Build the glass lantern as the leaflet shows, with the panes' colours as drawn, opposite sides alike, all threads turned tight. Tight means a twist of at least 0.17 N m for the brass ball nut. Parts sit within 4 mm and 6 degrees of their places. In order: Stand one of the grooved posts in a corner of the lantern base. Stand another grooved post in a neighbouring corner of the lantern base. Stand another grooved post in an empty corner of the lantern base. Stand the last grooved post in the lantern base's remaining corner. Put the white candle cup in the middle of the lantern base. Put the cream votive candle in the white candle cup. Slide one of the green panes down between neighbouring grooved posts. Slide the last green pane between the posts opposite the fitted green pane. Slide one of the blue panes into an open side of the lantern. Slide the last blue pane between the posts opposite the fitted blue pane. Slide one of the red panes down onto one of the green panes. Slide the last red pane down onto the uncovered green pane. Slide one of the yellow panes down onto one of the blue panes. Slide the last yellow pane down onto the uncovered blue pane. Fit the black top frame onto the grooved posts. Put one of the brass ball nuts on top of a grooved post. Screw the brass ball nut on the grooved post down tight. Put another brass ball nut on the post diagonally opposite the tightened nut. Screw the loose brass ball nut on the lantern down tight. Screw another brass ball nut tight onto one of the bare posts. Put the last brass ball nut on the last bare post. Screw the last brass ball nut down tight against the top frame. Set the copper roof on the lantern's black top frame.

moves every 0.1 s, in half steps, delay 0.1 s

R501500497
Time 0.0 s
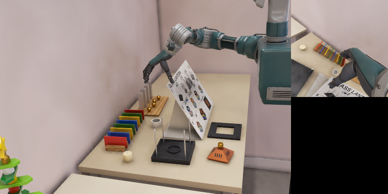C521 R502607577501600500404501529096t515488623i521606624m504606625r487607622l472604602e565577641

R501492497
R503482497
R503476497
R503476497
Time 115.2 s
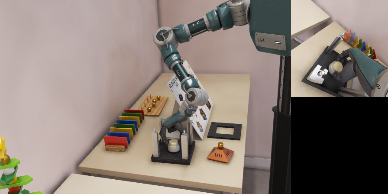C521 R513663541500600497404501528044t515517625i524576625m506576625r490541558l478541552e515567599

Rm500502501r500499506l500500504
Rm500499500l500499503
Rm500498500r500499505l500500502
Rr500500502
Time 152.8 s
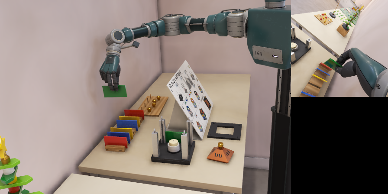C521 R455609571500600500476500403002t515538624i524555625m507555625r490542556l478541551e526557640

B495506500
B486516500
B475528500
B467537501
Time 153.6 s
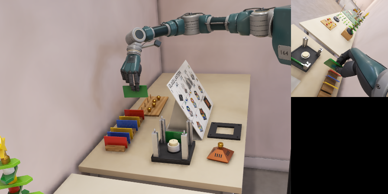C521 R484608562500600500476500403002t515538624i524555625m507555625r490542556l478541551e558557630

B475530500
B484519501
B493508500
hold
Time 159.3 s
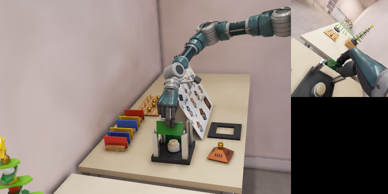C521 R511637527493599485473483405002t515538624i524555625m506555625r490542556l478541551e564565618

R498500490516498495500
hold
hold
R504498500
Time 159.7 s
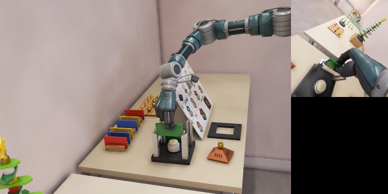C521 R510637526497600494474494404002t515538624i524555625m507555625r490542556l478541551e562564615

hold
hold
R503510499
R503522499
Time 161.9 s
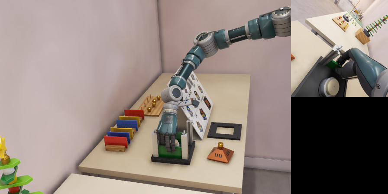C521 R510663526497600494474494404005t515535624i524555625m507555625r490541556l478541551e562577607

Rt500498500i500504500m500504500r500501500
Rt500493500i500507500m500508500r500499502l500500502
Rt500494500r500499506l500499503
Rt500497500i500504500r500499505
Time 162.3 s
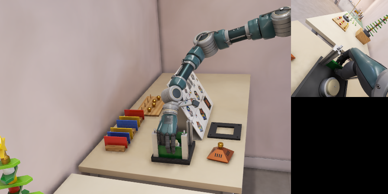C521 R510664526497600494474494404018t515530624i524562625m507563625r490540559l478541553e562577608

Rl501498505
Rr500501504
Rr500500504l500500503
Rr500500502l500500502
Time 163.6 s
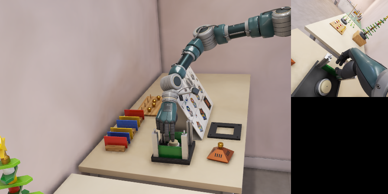C521 R510646526497600494474494404009t515536623i523560625m506560625r490540564l479539558e562568613

R505426498t500496502m500501501r500500502
R504432497
R503444499
R503464499t500499500
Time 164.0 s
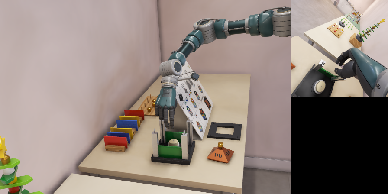C521 R510632526497600494474494404014t515532625i523561625m506561625r490540566l479539559e563562616

R503484499
hold
hold
hold
B501498500
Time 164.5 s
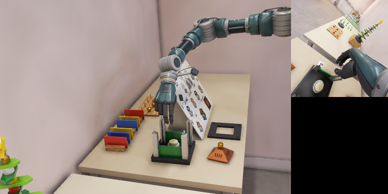C521 R510630526497600494474494404015t515532625i523561625m506561625r490540566l479539559e563562616

B503492500
B507482500
B511473499
B514465499
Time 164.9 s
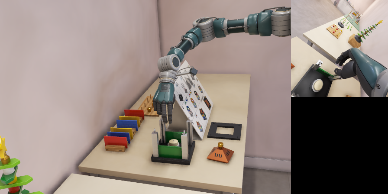C521 R507630529497600494474494404015t515532625i523561625m506561625r490540566l479539559e557562620

R502500501 B516460499
B518457500
B518456499
B518456499
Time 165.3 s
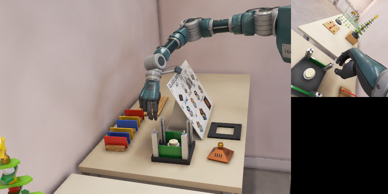C521 R491631541497600494474494404015t515532625i523561625m506561625r490540566l479539559e542562632

B516459499
B514464500
B512471500
B509479500
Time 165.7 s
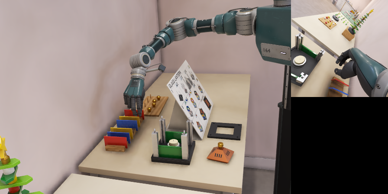C521 R478631551497600494474494404015t515532625i523561625m506561625r490540566l479539559e531562641

B505488499
hold
hold
hold
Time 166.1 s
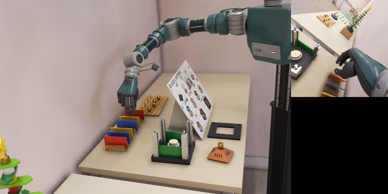C521 R473630555497600494473494404015t515532625i523561625m506561625r490540566l479539559e525562645

hold
hold
hold
hold
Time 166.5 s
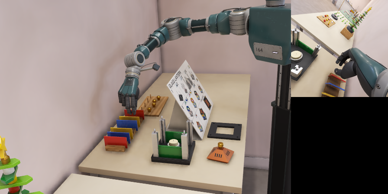C521 R473630555497600494473494404015t515532625i523561625m506561625r490540566l479539559e526562645

hold
R492510507
R476524519503500499500
R459540531505498498500
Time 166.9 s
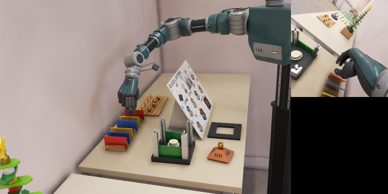C521 R471632556497600494473494404015t515532625i523561625m506561625r490540566l479539559e525563644

R447550538505496498500
R441556544505498498500
R445554541505498498500
R458540532
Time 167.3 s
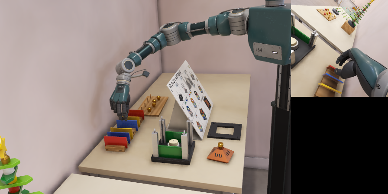C521 R459643564500600498475498403015t515532625i523561625m506561625r490540566l479539559e523570637

R473526522503500499500
R487512511502500501500
hold
hold
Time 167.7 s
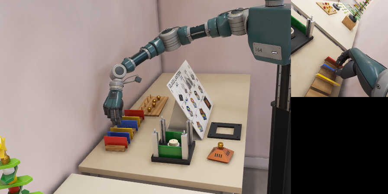C521 R454648569500600500476500403015t515532625i523561625m506561625r490540566l479539559e522573634

hold
hold
R503518499
R503540499
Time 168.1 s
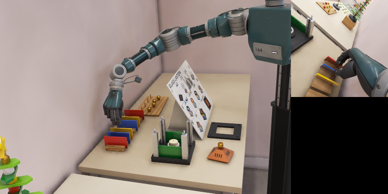C521 R454649569500600500476500403015t515532625i523561625m506561625r490540566l479539559e522573634

R503556499e497528471
R500560500502500501500
R501552498
R503536499
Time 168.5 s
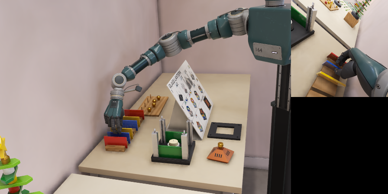C521 R453662568500600500476500403015t515532625i523561625m506561625r490540566l479539559e522580628

R504516500
hold
R504498500
hold
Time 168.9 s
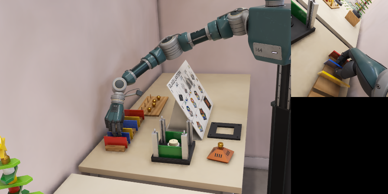C521 R453664569500600500476500403015t515532625i523561625m506561625r490540566l479539559e522581627

Rt500504500i500498500m500497500
Rt500506500i500495500m500495500
Rt500506500m500495500
Rt500506500i500495500m500495500
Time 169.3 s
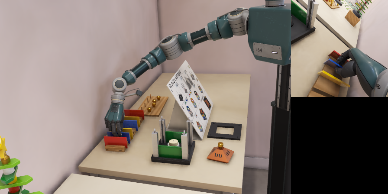C521 R453664569500600500476500403006t515537625i523557625m506557626r490540566l479539559e522581627

Rt500506500i500495500m500494500
Rt500501499i500495500m500499499
Rt500507498i500498499m500498498
Rt501512496i499498498m500496497r500500498l500500498
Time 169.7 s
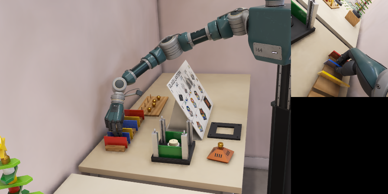C521 R453664569500600500476500403003t515537625i524555626m506555625r490540566l479539559e522581627

Rt501515495i499497498m500495498r500500497
Rt501513496i499495498r500500497l501500497
Rt501512496r500500497
Rt501511496m499494497r500500497l501501498
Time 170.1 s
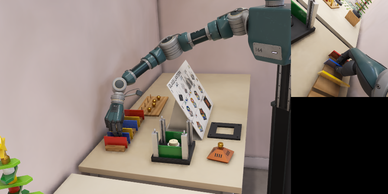C521 R453664569500600500476500403002t515539625i524556625m507556626r490540563l479539556e522581627

Rr500500497l500500498
R504494500
R504478500r500500497l500500498
R503456499
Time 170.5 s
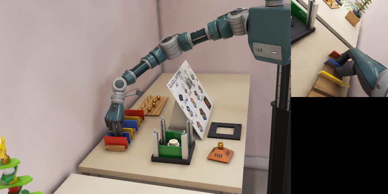C521 R453663569500600501476500403002t515539625i524556625m506555625r490540559l479539554e522580628

R508428497499508502500
R514406494497516501500r500501498l500501498e504442552
R525402491496526503500e510434559
R537410485495534504500e513436557
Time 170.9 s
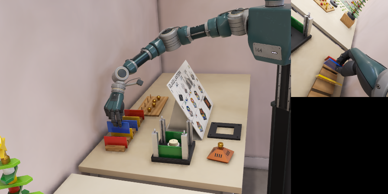C521 R455648568499600499468499405002t515539625i524556625m506555625r491540557l479540552e523573635

R549428480494536503500r499502499l500501499
R552442478494536503500
R556452475494536503500
R560458472494536503500e516488526
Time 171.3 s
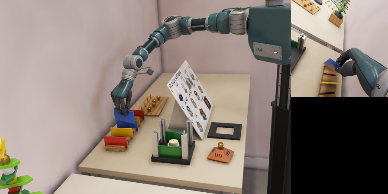C521 R465633563494600496442493419002t515539625i524556625m506555625r490542556l478542551e527558648

R561466473495536504500e517510524
R564468473497538505500
R578470467496544507500
R593468456497550510500
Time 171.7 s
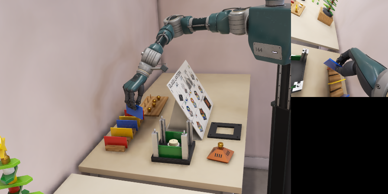C521 R479626557488599496422488438002t515539625i524556625m506555625r490542556l478542551e529561651

R606470449496558512500
R615470445498564512500e450518402
R618474442500566513500e439514358
R618478442502564513500e447524326
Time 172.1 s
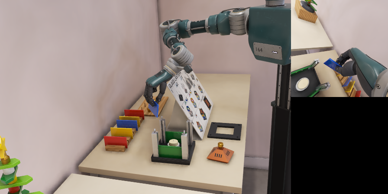C521 R502619546478598500405478478002t515539625i524556625m506555625r490542556l478542551e520565632

R611488447504556509500e463510320
R593500456504544505500e479442324
R574506466506536505500
R560516475506532505500
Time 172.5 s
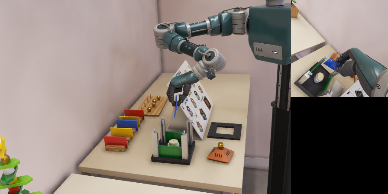C521 R519618538474596508404473508002t515539625i524556625m506555625r490542556l478542551e515562604

R554536479506526505500e524444373
R540544485505518503500e527468401
R523542491504510500500e521488439
R510530498501506498500i498494498m500495498r500501500e509498473
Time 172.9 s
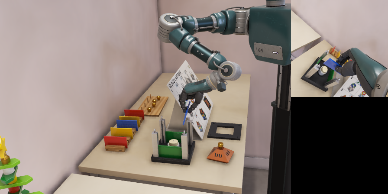C521 R529626534472595515408469523002t515539625i524556625m506555625r490542556l478542551e519550578

R504514500e503498490
hold
hold
hold
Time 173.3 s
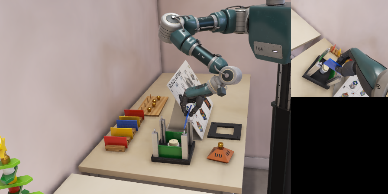C521 R529629534473595515408470524002t515539625i523556625m507556626r490543556l478542551e520550574

hold
R503500499502500501500
R503508499505498507500
R504518497507494513500
R505522496
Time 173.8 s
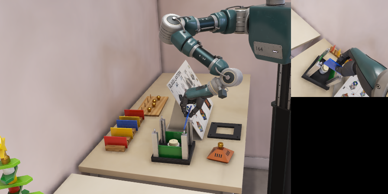C521 R529630534470594517409466522002t515539625i523556625m507556626r490543556l478542551e521551572

R504520497502498505500
R503514499
R504510500
R505504498500498500500
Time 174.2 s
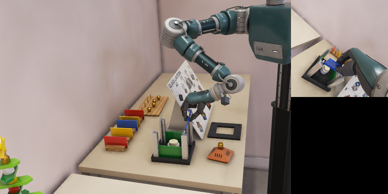C521 R529634533466592518409463520002t515539625i523556625m507556626r490543556l478542551e522554569

R507502499
R508502497500496500500
R508502497500494500500
R504502497497496501500
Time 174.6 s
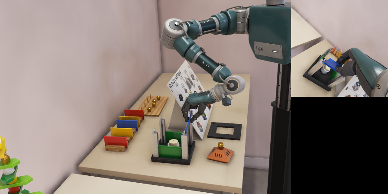C521 R530635533466592517409463518002t515539625i523556625m507555626r490543556l478542551e522555569

R499502497496498500500
R500502500495500502500
R500502500495500502500
R502502501496504500500
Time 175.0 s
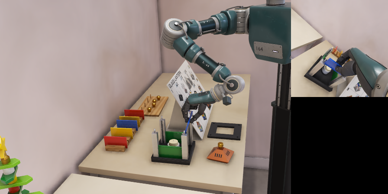C521 R530635533465593514409463518002t515539625i523556626m506555625r490543556l478542551e522555569

R503502499495506497500
R499500497493508492500
R496498498492508485500e488486528
R492498503491504477500
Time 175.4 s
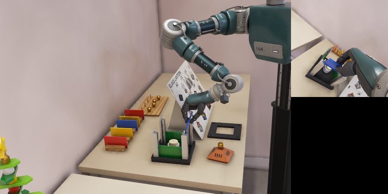C521 R529636533471595511408470525002t515539625i523556625m506555625r490543556l478542551e520555573

R487500504490498472500
R485500508489496469500
R486500506491496475500
R494500503494498486500
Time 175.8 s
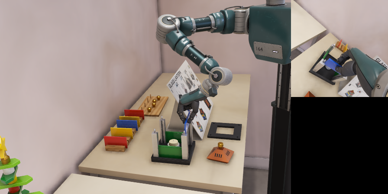C521 R527636535491600504404490525002t515539625i523556625m506555626r490543556l478542551e516551586

R500502500
hold
R503500499500500500500
hold
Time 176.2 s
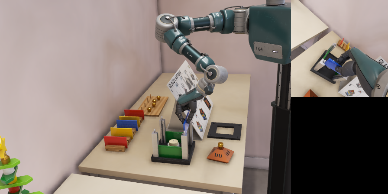C521 R526637534493600503403493525002t515539625i523556625m506555626r490543556l478542551e516551588

hold
R503510499
R503522499
R503536499
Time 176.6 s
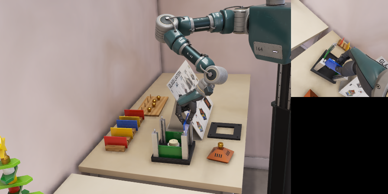C521 R526638535494600503403493525002t515539625i523556625m506555626r490543556l478542551e516552588

R503546499e504528488
R503556499e504534488
R503560499e505550494
R503560499e505560503
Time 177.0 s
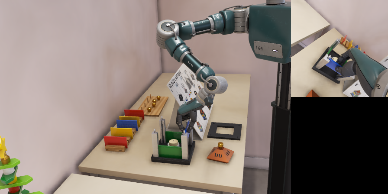C521 R526649535494600503403493525002t515539625i523556625m506555626r490543556l478542551e517558586

R501554498e507554504
R503544499e507544504
R503530499e506534505
R503520499e504528509
